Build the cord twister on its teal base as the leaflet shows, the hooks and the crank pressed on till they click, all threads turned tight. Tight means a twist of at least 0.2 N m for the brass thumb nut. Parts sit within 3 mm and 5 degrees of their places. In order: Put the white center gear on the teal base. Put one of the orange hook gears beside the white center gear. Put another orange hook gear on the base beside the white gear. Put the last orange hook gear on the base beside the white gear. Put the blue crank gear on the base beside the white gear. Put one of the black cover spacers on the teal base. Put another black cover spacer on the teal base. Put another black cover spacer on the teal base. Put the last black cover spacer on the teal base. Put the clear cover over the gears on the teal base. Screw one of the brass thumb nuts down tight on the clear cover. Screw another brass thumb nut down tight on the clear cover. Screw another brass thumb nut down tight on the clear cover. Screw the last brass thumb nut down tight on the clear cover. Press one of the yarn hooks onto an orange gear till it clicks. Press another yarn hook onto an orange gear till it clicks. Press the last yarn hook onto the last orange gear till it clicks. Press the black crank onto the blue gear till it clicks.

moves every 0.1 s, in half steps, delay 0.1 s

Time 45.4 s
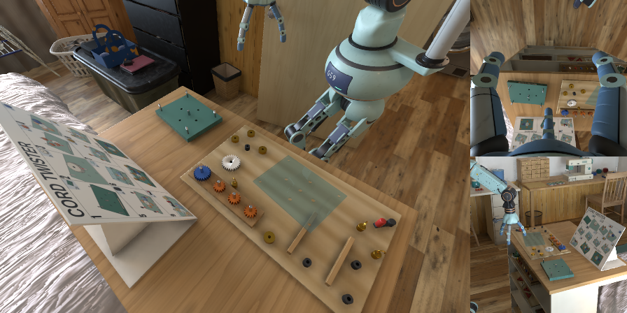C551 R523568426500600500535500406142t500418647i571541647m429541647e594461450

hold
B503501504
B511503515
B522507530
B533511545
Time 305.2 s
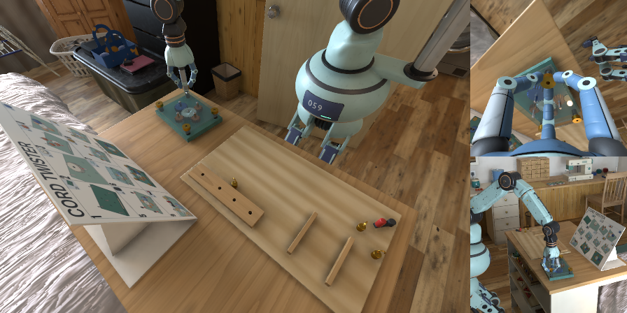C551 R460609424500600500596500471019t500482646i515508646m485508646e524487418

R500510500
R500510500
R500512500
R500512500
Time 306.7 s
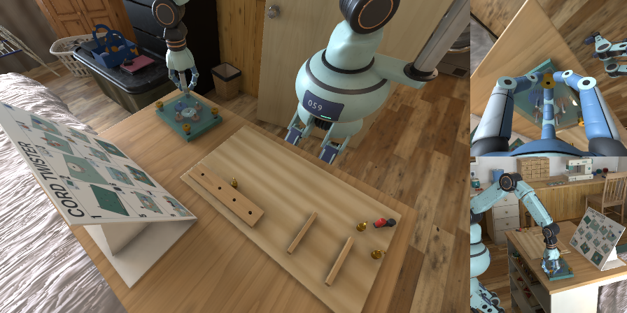C551 R460611424499600500584500446019t500481646i515508646m485509646e523488418

R500500500498616499500i491493495
R500502500498618499500i491494496m508493496
R500502500498618499500t500510496i492494496
R499502502498620499500
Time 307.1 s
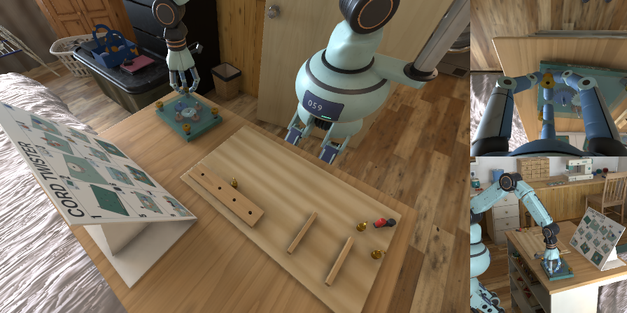C551 R460611424499600500511500401020t500481646i515508646m485508646e523488418

R500502500500618500500
R500502500500618500500t500509496
R502502501498618499500m508492495
R502502501498620499500
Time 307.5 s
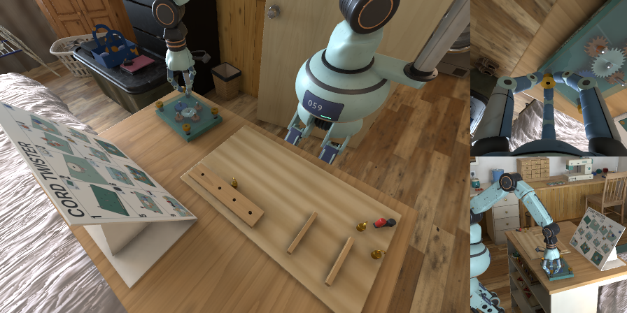C551 R460611424499600500438500422020t500481646i515508646m485509646e523488418

R502502501498620499500
R502500501498618499500
R502500501498618499500
R503502499500618500500
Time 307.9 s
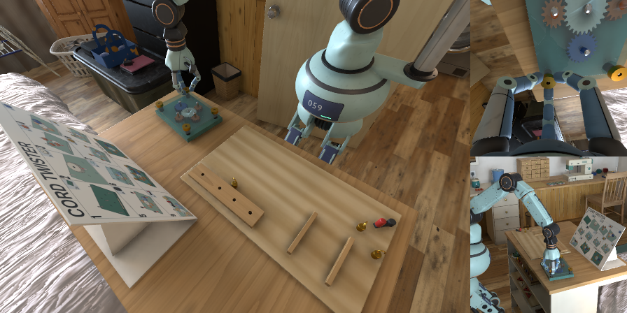C551 R460611424500600500400500501020t500482646i515509646m484509646e523488418

R503500499500618500500
R501500498497618501500
R501502498497618501500
R501500498500620500500
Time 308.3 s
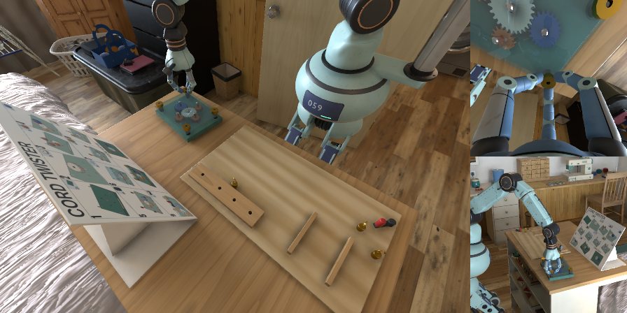C551 R460611424500600500447500585020t500482646i516509646m485509646e523488418

R501500498500618500500
R501500498498620499500
R501500498497620501500
R501500498500618500500
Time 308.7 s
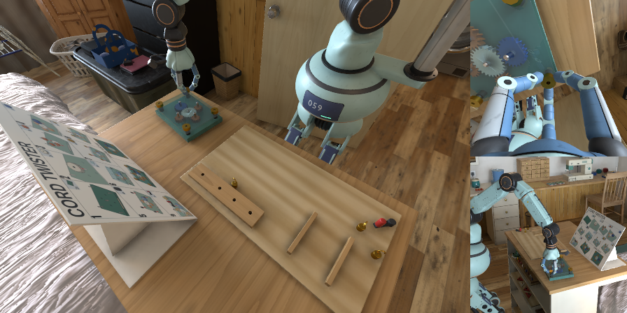C551 R460611424500600500534500594020t500482646i516508646m485509646e523488418

R501500498500616500500t500506497i494496497m505494497
R499500497498618499500t500502499i498499499m502498499
R498500499498608499500t500499500i501501500m499501500
R500500500500566500500t500497500i502502500m497502500
